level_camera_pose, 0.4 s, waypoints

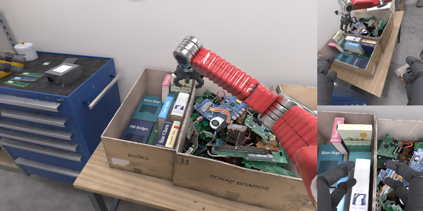R 136 377 670, 18 79 58, 97 -6 -22, 55, tips 18 -36 147, 18 36 147, -18 36 147, -18 -36 147. L -318 186 304, 77 57 30, 14 30 -94, 126, tips 18 74 147, 18 -74 147, -18 -74 147, -18 74 147. Camera 688, 0 60 80, 100 0 0
R534594418518579558597494478055t500500500i500500500m500500500r500500500 L420546326577557530514530406126t500500500i500500500m500500500r500500500

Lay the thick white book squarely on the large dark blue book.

R532599423524582551595491469056i500501500m500501500r500499500 L421546326577557530514530406126
